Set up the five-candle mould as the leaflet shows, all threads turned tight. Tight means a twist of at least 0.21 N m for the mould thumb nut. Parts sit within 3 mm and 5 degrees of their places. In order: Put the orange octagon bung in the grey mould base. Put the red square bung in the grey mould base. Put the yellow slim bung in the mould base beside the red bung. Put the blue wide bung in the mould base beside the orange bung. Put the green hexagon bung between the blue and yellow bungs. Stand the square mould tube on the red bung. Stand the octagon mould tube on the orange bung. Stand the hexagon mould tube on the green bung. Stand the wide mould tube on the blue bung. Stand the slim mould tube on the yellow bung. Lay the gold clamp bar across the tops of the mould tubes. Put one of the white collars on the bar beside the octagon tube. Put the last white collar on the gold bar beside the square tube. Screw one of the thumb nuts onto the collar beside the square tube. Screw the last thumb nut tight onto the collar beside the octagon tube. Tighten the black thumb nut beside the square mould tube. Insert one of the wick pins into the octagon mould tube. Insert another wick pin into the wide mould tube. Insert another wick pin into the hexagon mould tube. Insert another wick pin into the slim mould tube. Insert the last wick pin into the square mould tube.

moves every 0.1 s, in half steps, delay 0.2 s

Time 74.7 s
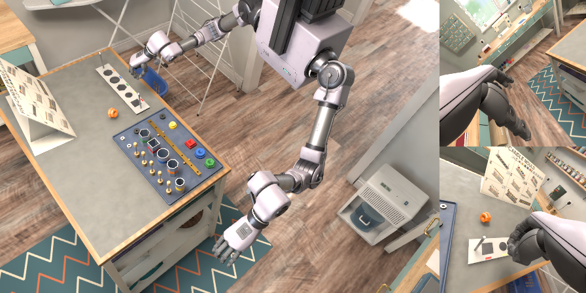C554 R432780544500600499400500494000t517544620i521558624m505557622r488541558l473539552e519747597 L534750337500600500581500558096t515512623i526395624m505394625r484394622l460398603e602744399

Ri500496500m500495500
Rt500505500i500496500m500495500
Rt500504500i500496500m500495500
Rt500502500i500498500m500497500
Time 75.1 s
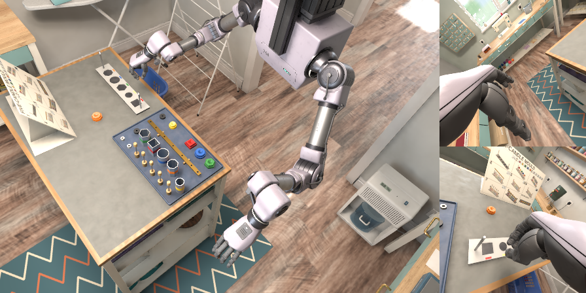C554 R432780544500600499400500494006t515537624i521558625m505558625r489540566l473537559e519747597 L534750337500600500581500558096t515512623i526395624m505394625r484394622l460398603e602744399

R494502494500492500500t500494500i500505500m500506500
R483504485500480500500t500490500i501509500m500510500
R477504477500472500500t500487500i501512500m500513500
R475504475500468502500t500488500i501512500m500512500
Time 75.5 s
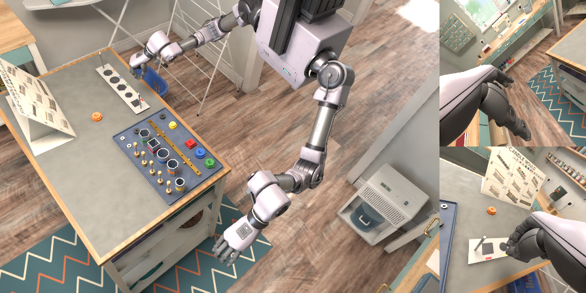C554 R432780543500600499400500492001t515539624i521556625m505555625r489540566l473537559e519747597 L534750337500600500581500558096t515512623i526395624m505394625r484394622l460398603e602744399

R473504475500468502500t500488500i501511500m500511500
R473504475500468500500t500489500i501511500m500511500
R475504477500470500500t500490500i501509500m500509500
R477504479500472500500
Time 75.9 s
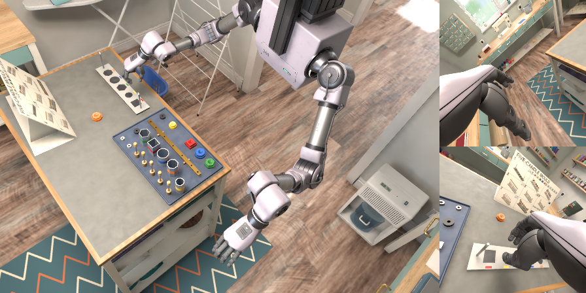C554 R426781538500600500405500469032t515524624i523571625m505571625r489540566l473537559e515748593 L534750337500600500581500558096t515512623i526395624m505394625r484394622l460398603e602744399

R483502485500480500500
hold
hold
R502502500
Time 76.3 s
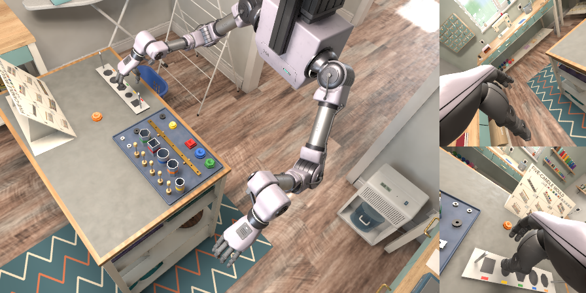C554 R421782533500600500413500451050t515514624i523579625m505580625r489540566l473537559e511749588 L534750337500600500581500558096t515512623i526395624m505394625r484394622l460398603e602744399

hold
R500500500 B504499500
B515498500
B530496501
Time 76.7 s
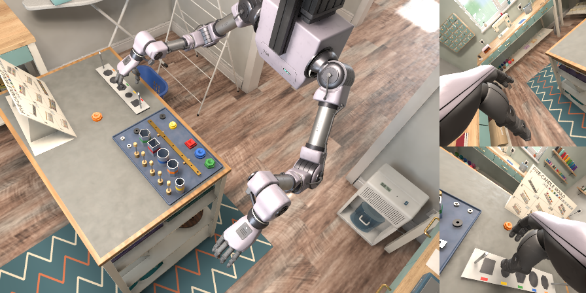C554 R421782533500600500413500450051t515514624i523580625m505580625r489540566l473537559e511749588 L534750337500600500581500558096t515512623i526395624m505394625r484394622l460398603e602744399

B542493502
B551492502
B556491501
B557491501
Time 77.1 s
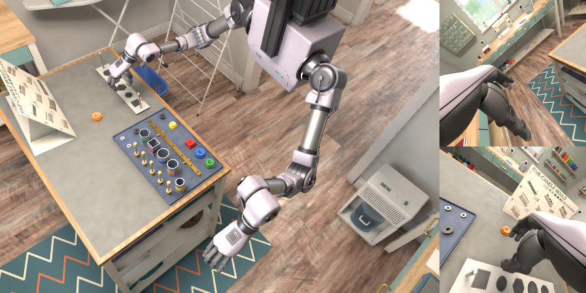C554 R411782528500600500413500450051t515514624i523580625m505580625r489540566l473537559e500749582 L524750332500600500581500558096t515512623i526395624m505394625r484394622l460398603e592744394

B554492502
B544493502
B532495501
B519497500
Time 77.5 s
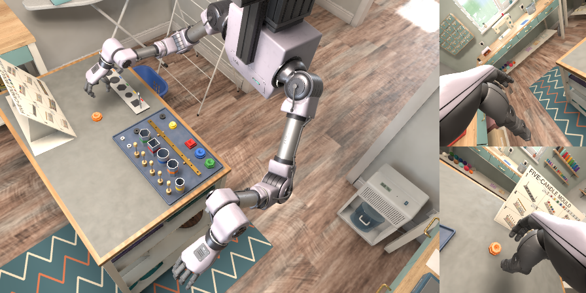C554 R388782515500600500414500450051t515514624i523580625m505580625r489540566l473537559e477749571 L502749320500600500581500559096t515512623i526395624m505394625r484394622l460398603e570744382

hold
hold
hold
hold
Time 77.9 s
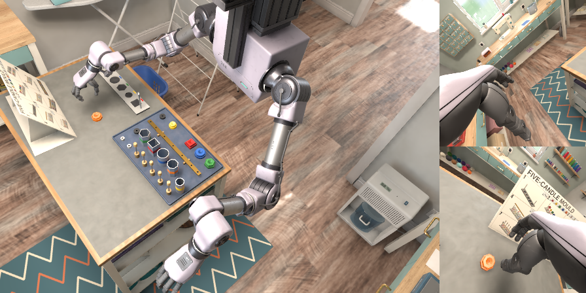C554 R379782511500600500414500450051t515514624i523580625m505580625r489540566l473537559e468749566 L494749315500600500581500559096t515512623i526395624m505394625r484394622l460398603e562744378

hold
hold
R502528498
R502556498
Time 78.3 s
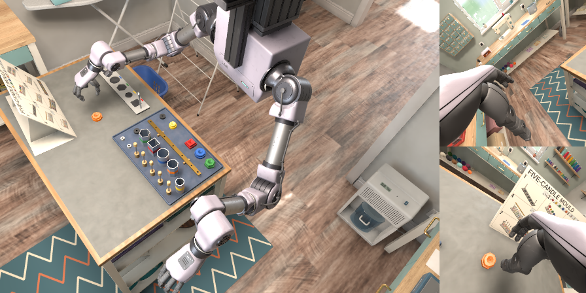C554 R380782511500600500414500450051t515514624i523580625m505580625r489540566l473537559e469749566 L494750316500600500581500559096t515512623i526395624m505394625r484394622l460398603e562744378

R504578498
R500582498
R500578500
R500564500
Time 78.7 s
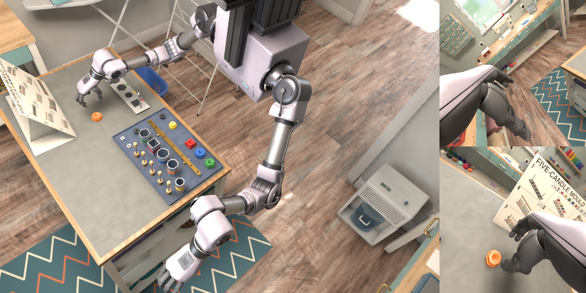C554 R380797511501600500414501450051t515514624i523580625m505580625r489540566l473537559e473754560 L494750316500600500581500559096t515512623i526395624m505394625r484394622l460398603e562744378

R500544500
R500528500
R500516500
R500510500
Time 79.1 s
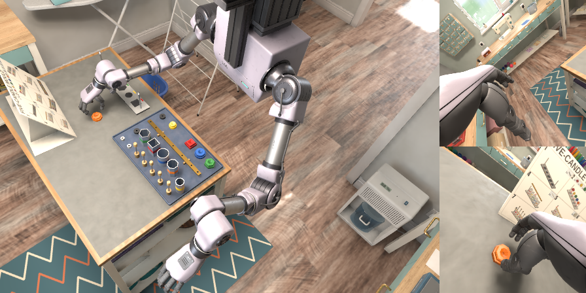C554 R380807511500600500414500450051t515514624i523580625m505580625r489540566l473537559e475757556 L494750316500600500581500559096t515512623i526395624m505394625r484394622l460398603e562744378

hold
hold
hold
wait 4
R500516502500498500500
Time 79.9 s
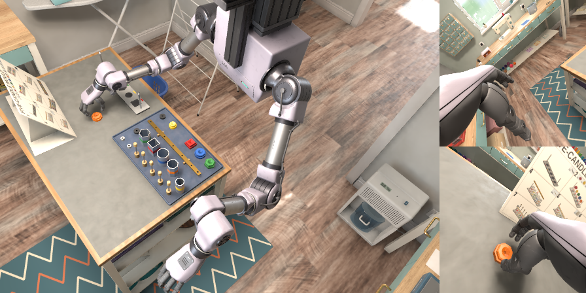C554 R380809511500600500414500450051t515514624i523580625m505580625r489540566l473537559e475757555 L494750316500600500581500559096t515512623i526395624m505394625r484394622l460398603e562744378

R498530504
R500532502
R500528500
R500516498
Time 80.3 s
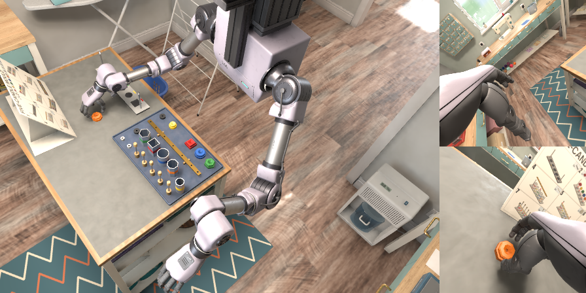C554 R380813511500600500414500449051t515514624i523580625m505580625r489540566l473537559e476758554 L494750316500600500581500559096t515512623i526395624m505394625r484394622l460398603e562744378

R500504500
hold
Rt500503500i500499500m500498500
Rt500506500i500496500m500495500
Ri500496500m500495500
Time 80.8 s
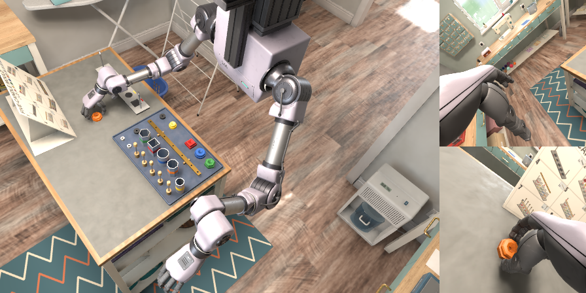C554 R380816511500600500414500449051t515514624i523580625m505580625r489540566l473537559e476759553 L494750316500600500581500559096t515512623i526395624m505394625r484394622l460398603e562744378

Rt500505500i500496500m500495500
Rt500504500i500496500m500495500
Rt500504500i500496500m500495500
Rt500499500i500496501m500500499
